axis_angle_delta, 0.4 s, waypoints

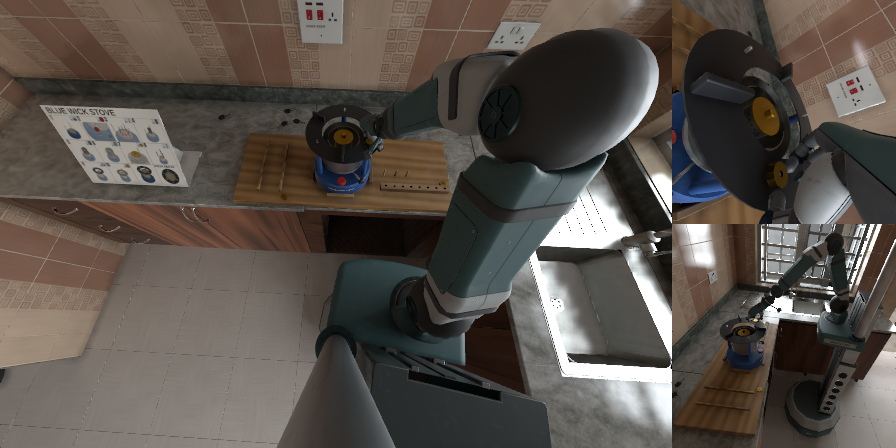R 550 175 255, 23 -22 -95, 74 67 3, 16, tips 17 24 106, 17 67 107, 7 44 74. Base. Head 12 67. Camera -2 185 831, 38 8 -92, 20 -98 0

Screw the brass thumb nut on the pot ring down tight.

position: -0.4 0.7 0.2; rotation: -0.51 -0.48 0.71 28.2; gripper: 1.7; thumb: 0.0 0.0 0.0; index: 0.0 0.2 0.1; middle: 0.0 0.0 0.0
base: 0.0 0.0 0.0
